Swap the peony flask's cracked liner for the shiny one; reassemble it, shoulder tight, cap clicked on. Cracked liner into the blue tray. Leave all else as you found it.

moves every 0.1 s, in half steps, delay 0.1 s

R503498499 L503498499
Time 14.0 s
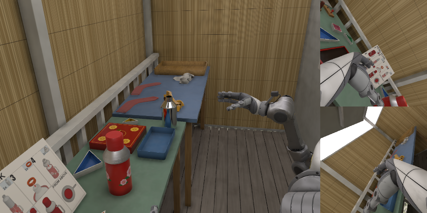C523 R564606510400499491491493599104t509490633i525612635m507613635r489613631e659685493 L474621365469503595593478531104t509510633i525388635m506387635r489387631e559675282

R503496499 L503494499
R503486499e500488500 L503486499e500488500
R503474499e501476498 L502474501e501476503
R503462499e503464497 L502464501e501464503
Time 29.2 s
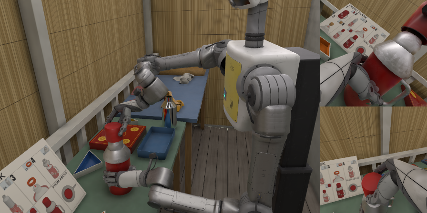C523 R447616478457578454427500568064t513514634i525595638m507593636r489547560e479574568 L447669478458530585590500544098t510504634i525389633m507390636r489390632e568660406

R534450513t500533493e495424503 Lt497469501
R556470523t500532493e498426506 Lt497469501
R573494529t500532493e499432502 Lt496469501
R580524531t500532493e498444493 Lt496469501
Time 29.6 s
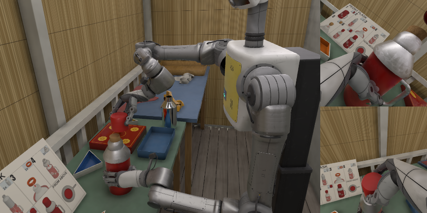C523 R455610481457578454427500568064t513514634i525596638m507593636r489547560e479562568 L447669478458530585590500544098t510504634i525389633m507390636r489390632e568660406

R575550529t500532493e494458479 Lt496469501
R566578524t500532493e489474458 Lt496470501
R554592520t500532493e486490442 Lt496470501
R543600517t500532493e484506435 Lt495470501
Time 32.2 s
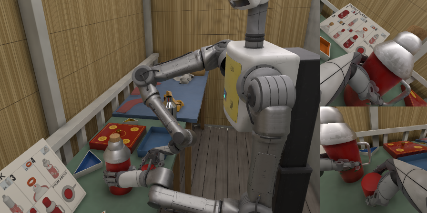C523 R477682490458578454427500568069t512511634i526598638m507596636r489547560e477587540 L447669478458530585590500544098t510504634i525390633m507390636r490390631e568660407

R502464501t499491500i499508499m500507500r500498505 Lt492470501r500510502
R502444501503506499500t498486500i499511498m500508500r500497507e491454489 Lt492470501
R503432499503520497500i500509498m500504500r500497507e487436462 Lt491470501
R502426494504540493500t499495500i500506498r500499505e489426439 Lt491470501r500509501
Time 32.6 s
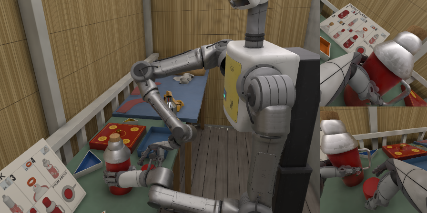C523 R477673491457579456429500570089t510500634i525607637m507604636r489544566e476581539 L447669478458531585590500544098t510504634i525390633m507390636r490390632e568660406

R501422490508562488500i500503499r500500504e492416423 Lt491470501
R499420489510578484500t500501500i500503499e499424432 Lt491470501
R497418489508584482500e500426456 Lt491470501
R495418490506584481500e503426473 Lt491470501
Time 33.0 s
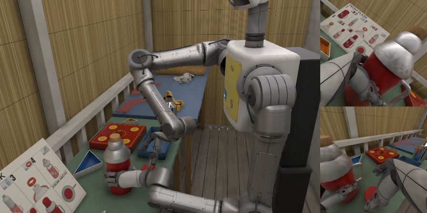C523 R477657490450584482468501595093t510498634i525609636m507604636r489544571e474566526 L447669478458530586590500544098t510505634i525390633m507391636r490390632e568660406

R492420491502584482500e505426485 Lt491470501
R489420490498584480500e504432501 Lt491470501e494496498
R485420489494584481500e502446520 Lt491470501
R480420491493584483500e501452528 Lt491470501r500510502
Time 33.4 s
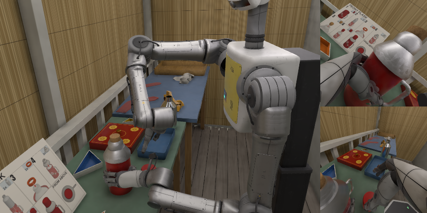C523 R475641489460591511528500596093t510498634i526610636m507604636r489544571e475551522 L447669478458530586590500544098t510505634i525390633m507391636r490390632e568661407

R475422492491584484500e499472540 Lt490470501
R472424490486584485500i500501500e497488552 Lt490471501
R467426491484586486500i500500499 Lt490471501r500509501
R459432490482584490500i500499500 Lt490470500i500509502
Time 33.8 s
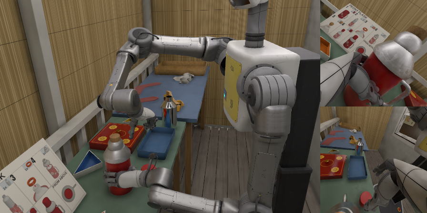C523 R470623487485596522583500556093t510498634i526610636m507604636r489544571e475543533 L447669478458530585590500544098t510505634i525390633m507391636r490391632e568660406

R451438488484584492500i500498500 Lt490470500
R444450485482584496500i500498500 Lt490471501m499516501
R436468483481584500500i500497500 Lt490471501
R432492482480584502500i500498500 Lt490470501
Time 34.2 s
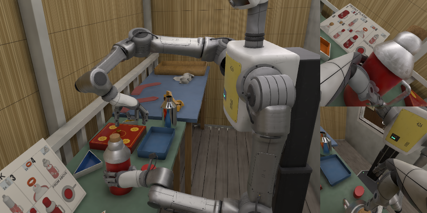C523 R459613483500599515600500499091t510498634i525607635m507604636r489544571e474546542 L447669478458530585590500544098t510505633i525390633m507391636r489391632e568660406

R432514482480584504500i500498500 Lt490470501
R446530484481576506500i500498500 Lt490470501
R465534490487560508500 Lt490470501m500515500
R484526497492540506500 Lt489470501
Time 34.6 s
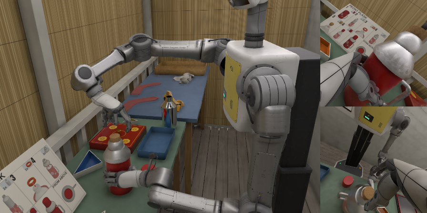C523 R448617479502600503588500452090t510498634i525604636m507604636r489544571e474552550 L446669478458530585590500544098t510505633i525390633m507391636r489391632e568660406

R494516500494520504500 Lt489470501
R497506501497508503500 Lt489470501
Lt489470501
Lt489470501r501509501
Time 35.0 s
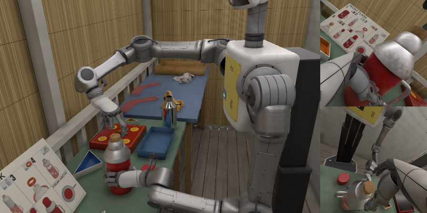C523 R446620478500600500580500440090t510498634i525604636m507604636r489544571e475555555 L447669478458530585590500544098t510505633i525390633m507391636r490391632e568660406

Lt489470500
Lt489470500i501508502
R504508499t500502500i500497500m499498500 Lt489470500
R505526497t501504500i500495500m499496500 Lt489470501
R505542497t501504500m500496500 Lt489471501
R504548499t501504500i500496500m500496500 Lt489470501
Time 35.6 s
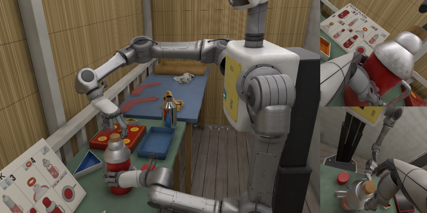C523 R446623478500600500580500440085t510500634i525601636m507602636r489544571e475556555 L447669478458530585590500544098t510505633i526390633m507391636r490391632e568660406

R504544501t501504500i500495500m500496500 Lt489470501
R504538501t501504500m500495500 Lt489470501
R504526501t501504500i500495500m500495500 Lt489470501
R504514501t501505500i500495500m500495500 Lt488470501
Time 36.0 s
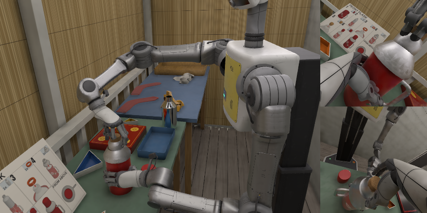C523 R447632478500600500580500440074t511505634i525595635m507596636r489544571e475562554 L447669478458530585590500544098t509505633i526390633m507391636r490391632e568660406

Rt501505500i500495500m500495500 Lt488470501r500509502
Rt501504500i500495500m500495500 Lt488470501
Rt501504500i500495500m500495500 Lt488470501
Rt501505500i500495500m500495500 Lt488470501r500508501
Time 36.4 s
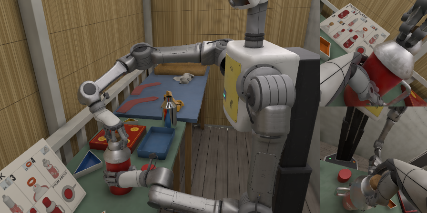C523 R447634478500600500580500440061t512512634i525588635m507589636r489544571e475563554 L447669478458530585590500544098t509505633i526390633m507391636r490391632e568660406

Ri500495500m500499499 Lt488470501
Rt500505500i500498500m500497499 Lt488470501
Rt501519498i499492499m500490498r500500498 Lt488470501
Rt502532494i499485498m500484497r500500497 Lt488470501r500509501
Rt503536492i499483497m500482496r500500497 Lt488470501
Rt503537491i498481497m499480495r500500497 Lt488470501
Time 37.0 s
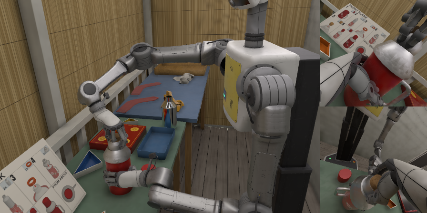C523 R447634478500600500580500440054t513515634i526585636m507587635r489544568e475563554 L447669478458530585590500544098t509505633i526390633m507391636r490391632e568660406

Rt503537491r500500497 Lt488470501
R503496499500492500500t503537491r500500497 Lt488470501
R502496501500474500500t503537490i498481496r500501497 Lt488470500
R502498501500452500500t503537490r500501497 Lt488471501
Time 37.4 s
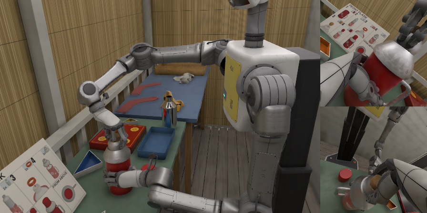C523 R446634478500600500584500446054t513515634i525585636m505586635r489544564e474563552 L446669478458530585590500544098t510505633i525390633m507391636r490391632e568660407

R503498499500432500500t503537490r500501497 Lt488471501
R503496499500416500500t503536491m502480495 Lt488471501
R503496499500404500500t502536491r500501498 Lt488471501
R505496497502396501500t502536490 Lt488471500
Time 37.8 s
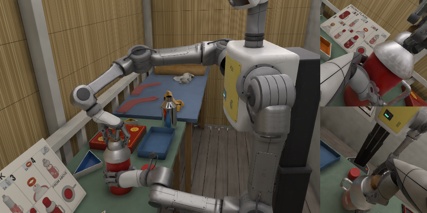C523 R446634478500600499599500490054t513516634i525585635m506586636r489545561e473563541 L446669478457530585589500545098t509505633i526390633m507391636r490391632e569660408

R504496499502394501500t502537490r499501499 Lt488470500
R504496499502394501500t502537491 Lt487471500
R504496499502396501500t502537491 Lt487470501i500507502
R504496499501396503500t502537491 Lt487470501
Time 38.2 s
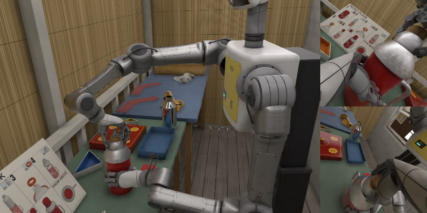C523 R446634478500600499579500561054t513515634i526584635m507586636r488546560e474559525 L447669478458530585590500544098t509505633i526390633m507392636r490391632e568660407

R504496501501396503500t502537491 Lt487470501
R504496501502396501500t502537491 Lt487470500
R504496501502396501500t502537491 Lt487470500
R504496501502396501500t502537491 Lt487470500
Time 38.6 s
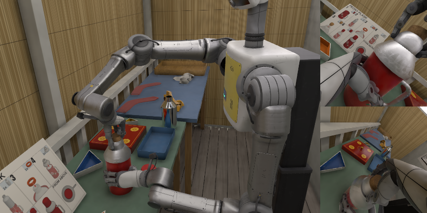C523 R446634477500600499508501600054t513515634i526584635m507586636r488546560e476546521 L447669478458530585590501544098t509506633i526390634m507392636r490392632e568660406

R504496501500396500500t502537491 Lt487470500r500509501
R504496501500396500500t502537491e507444530 Lt487470500
R505496504499396502500t502537491 Lt487470500
R505496504499396502500t502537491 Lt487470500
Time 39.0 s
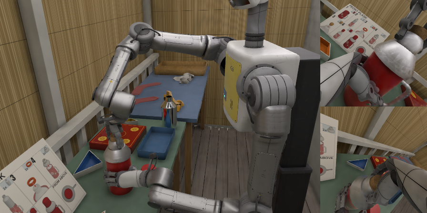C523 R446634477500600500438500578054t513515634i526584635m507586636r488546560e477535527 L447669478458530585590501544098t510505633i526390634m507392636r490391632e568660406

R506496502500396500500t502537491 Lt487470500
R505498504500398500500t502537491 Lt487470500
R505498504499398502500t502537491e509472573 Lt487470500
R505498504499396502500t502537491 Lt487470500
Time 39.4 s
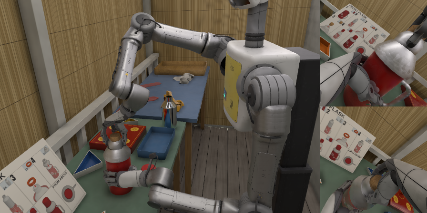C523 R446634477500600500401500515054t513515634i526584635m507586636r488546560e479528540 L447669478458530585590500544098t510505633i526390634m507392636r490391632e568660406

R505498504498396499500t502537491 Lt487470500
R505498504498398499500t502537491e515486575 Lt487471500
R504498506498402499500t502537491 Lt487471500
R507500504499412497500t502537491e516460497 Lt487470500
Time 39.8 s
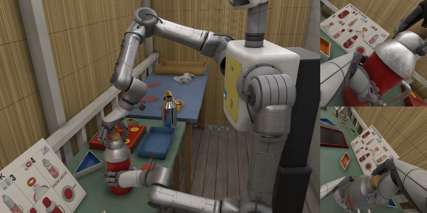C523 R447633477500600501417501445054t513515634i526584635m507586636r488546560e481524553 L447669478458530585590500544098t510505633i526390634m507392636r490391632e568660406

R504500501498436499500t502537491e511466480 Lt487470500i500507501
R503498499497460501500t502537491e496532543 Lt487470500
R502498501497470501500t502537491e490584594 Lt487470500
R504498506496470499500t502537491e492622613 Lt487471501m500515501r501510502
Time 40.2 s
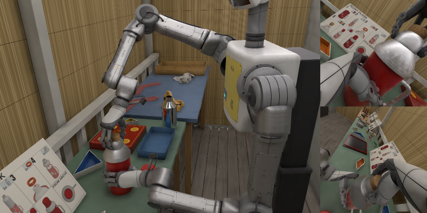C523 R447633477499600501441501419054t513515634i526584635m507586636r488546560e482527559 L447669478458530585590500544098t510505633i525390633m507391636r490391632e568660406

R504498508496478499500t502537491e498616594 Lt487471501
R503498505498490499500t502537491 Lt487471501
Rt502537491 Lt487470500r500509502
Rt502537491 Lt487470500
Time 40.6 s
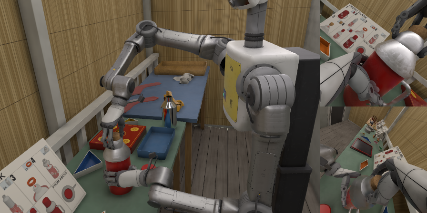C523 R447633478500600500450500414054t513515634i526584635m507586636r488546560e482540570 L446669479458531585590500544098t510505633i526390633m507391636r490391632e568660407

Rt502535492i498482497m500482495 Lt487471500
Rt501517497i499492499m500491498e499526510 Lt487471500m500516500
R504498501500498500500t500499500i499500500m500499500e501544523 Lt487471500
R503498503i500501500m500501500e501542522 Lt487471500
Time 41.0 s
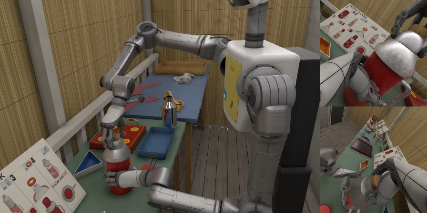C523 R447633477500600500450500413056t513514634i526585635m507587636r488546560e482544573 L447669478458531585590500544098t510505633i526390633m508391636r490391632e568660407

R502498501500502500500e500516506 Lt487471500
R503498499500512500500t500501500i500501500 Lt487471500
R504498499500524500500t500499500m500501500 Lt487471500
R504500499501542498500t499495500i499505500m500505500r500499501e495476477 Lt487471500
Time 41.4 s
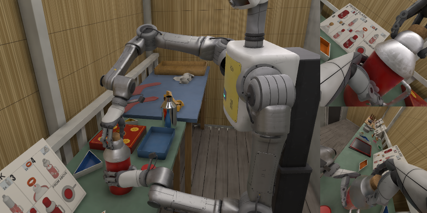C523 R447633478500600500443500418059t512513634i526587635m507589636r488546560e482542572 L447669478458531585590500544098t510505633i526390633m508391636r490391632e568660406

R504498499503560499500t499493500i499508500m500508500r500498505 Lt487471500
R502498501502572501500t499496500i499508500r501499506 Lt487471500
R501496498501584503500t500500499i500503500m500501500r501499506 Lt487471500r500509501
R501496498501596503500t500502500i500498500m500497500r500499506 Lt487471500
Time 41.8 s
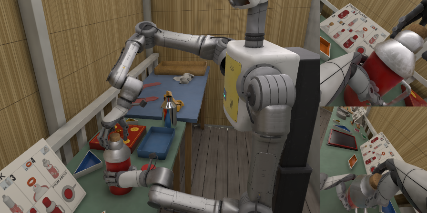C523 R447634478501600499410501456072t512508634i525596636m507596636r489545566e480541566 L447669478458531585590500544098t510505633i526390633m508391636r490391632e568660406

R501496496503604503500 Lt487471500
R503498497504608501500 Lt487471500
R503498497504608501500i500499500r500500501 Lt487471500
R504498499504606499500 Lt487471500
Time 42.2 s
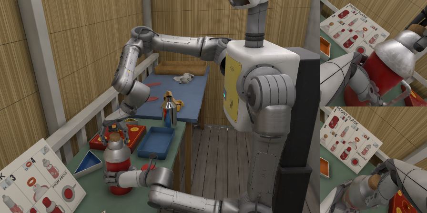C523 R446633477500600498405501531068t512509634i525593636m507593636r489544570e475545549 L447669478458531585590500544098t510505633i526390633m508391636r490391632e568660406

R504498501503606499500 Lt487471500
R504500501503608499500e494536418 Lt487471500
R504502501503608499500e500512418 Lt487471500
R506500500503608499500e505496417 Lt487471500
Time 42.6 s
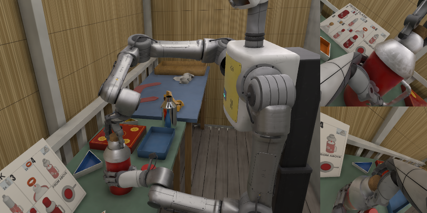C523 R446633478500600499455501589068t512509634i525593636m507593636r489544571e474550532 L447669478458531585590500544098t510505633i526390633m508391636r490391632e568660406

R504498501503606499500e506498430 Lt487471500
R504498501501606498500e506504443 Lt487471500
R502498501499606497500 Lt487471500
R502496501499608497500 Lt487471500
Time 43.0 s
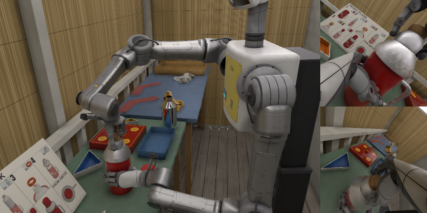C523 R446633477499600500530500595068t512509634i525593636m507593636r489544571e475551521 L447669478458530585590500544098t510505633i526390633m508391636r490391632e568660406

R503498503499608497500 Lt487471500
R505500504498606499500 Lt487471500
R505500504498606499500 Lt487471500
R505498504498608499500 Lt487471500
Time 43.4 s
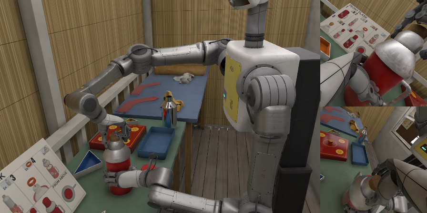C523 R446633478499600500583500555068t512509634i525593636m507593636r489544571e474559524 L447669478458531585590500544098t510505633i526390633m508391636r490391632e568660406

R504498501498608499500e496530568 Lt488471500
R504498501496608499500 Lt488471500
R504498501496608499500 Lt488471500
R504498501496606499500 Lt488471500
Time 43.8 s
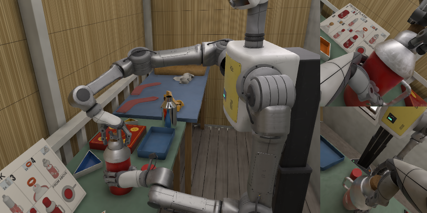C523 R446633478499600502598501480068t512509634i525593636m507593636r489544571e473565538 L447669478458531585590500544098t510505633i526390633m508391636r490391632e568660406

R504496501496576499500r500500501 Lt488471500
R504496501494536498500 Lt488471500
Lt488471500
R503498499497500501500 Lt488471500
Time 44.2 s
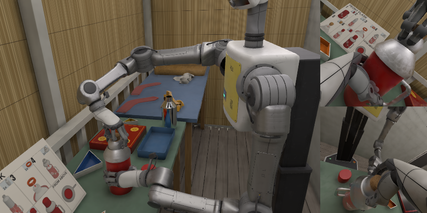C523 R447633478500600500580500440068t512509634i525593636m507593636r489544572e475567554 L447669478458531585590500544098t510505633i526390633m508391636r490391632e568660406

R503498499 Lt488471500
Rm500499500 Lt488471500
Rt501504500i500496500m500496500 Lt488471500r501510502
Ri500495500m500495500 Lt488471500
Rt501504500i500495500m500495500 Lt488471500
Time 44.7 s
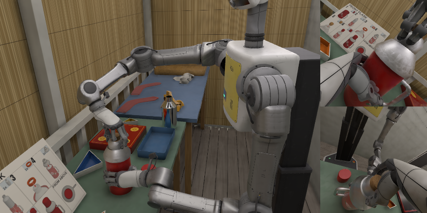C523 R447633478500600500580500440063t512511634i525590636m507591636r489544572e475567555 L447669478458531585590500544098t510505633i526390633m508391636r490391632e568660406

Rt501504500i500495500m500494499 Lt488471500m499516500r500509501
Rt500499500i500495500m500494499 Lt488471500
Rt500501500i500499500m500499500 Lt488471500
Rt501517498i499494499m499493498r500500498 Lt488471500
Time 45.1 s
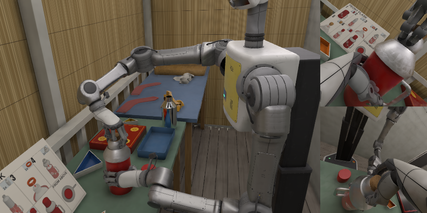C523 R447633478500600500580500440058t512512634i526586636m507587636r489544572e475567555 L447669478458531585590500544098t510505633i526390633m507391636r490391632e568660406

Rt503531495i499488498m499487497r500500497 Lt488471500
Rt503537491i499483497m499483495r500500497 Lt488471500
Rt503536492m500483495r500500497 Lt488471500
R504498501500486500500t503537491i498481497m500480495r500500497 Lt488471500
R504498501500468500500t503537491r500500497 Lt488471500
